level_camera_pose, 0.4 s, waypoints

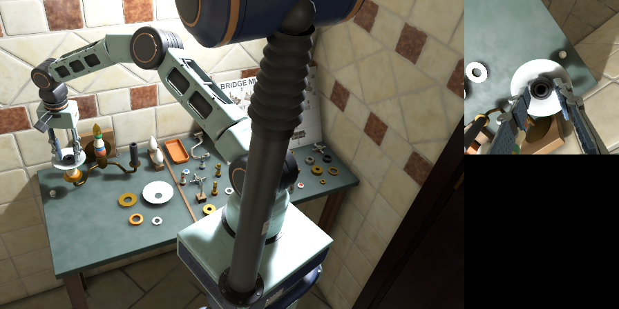R -424 887 939, 0 100 0, -100 0 -3, 42. Base. Camera 1049, 6 67 74, 100 -9 0
R394722485500600500400500497042 B500500500

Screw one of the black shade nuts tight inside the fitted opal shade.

R394722485500600500440500420042
